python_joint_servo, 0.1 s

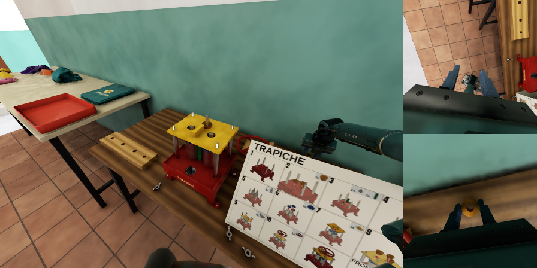R joints 79 65 -105 50 -90 52 -145, 504 -655 46, 23 -25 -94, -72 -70 1, 39. L joints 143 80 -108 128 -76 105 -113, 334 342 352, 25 8 -96, 34 -94 1, 46. Torso joints 327. Base. Head -13 36. Camera 115 -20 550, 79 -18 -59, -23 -97 0
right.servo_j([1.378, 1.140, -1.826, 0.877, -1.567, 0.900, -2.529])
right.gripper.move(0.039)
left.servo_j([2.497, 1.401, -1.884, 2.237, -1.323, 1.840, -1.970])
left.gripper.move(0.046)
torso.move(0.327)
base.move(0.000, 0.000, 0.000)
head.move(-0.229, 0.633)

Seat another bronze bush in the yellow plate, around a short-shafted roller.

right.servo_j([1.482, 1.199, -1.823, 1.013, -1.651, 0.996, -2.449])
right.gripper.move(0.026)
left.servo_j([2.498, 1.403, -1.884, 2.237, -1.323, 1.840, -1.970])
head.move(-0.226, 0.633)
